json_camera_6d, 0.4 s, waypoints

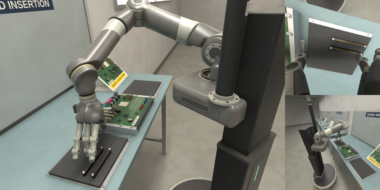R -185 173 758, 6 89 46, -14 46 -88, 147, tips 0 -87 176, 30 125 157, 0 84 178, -30 125 157. Base. Camera 575, -6 -89 -45
{"arm": {"position": [-0.185, 0.173, 0.758], "rotation": [0.989, 0.008, -0.149, -0.136, 0.461, -0.877], "gripper": 0.147, "thumb": [0.000, -0.087, 0.176], "index": [0.030, 0.125, 0.157], "middle": [0.000, 0.084, 0.178], "ring": [-0.030, 0.125, 0.157]}, "base": [0.000, 0.000, 0.000]}

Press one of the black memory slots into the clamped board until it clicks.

{"arm": {"position": [-0.198, 0.222, 0.718], "rotation": [0.951, 0.089, -0.298, -0.306, 0.441, -0.844], "gripper": 0.147, "thumb": [0.000, -0.086, 0.176], "index": [0.030, 0.125, 0.156], "middle": [0.000, 0.084, 0.178], "ring": [-0.030, 0.125, 0.157]}, "base": [0.000, 0.000, 0.000]}
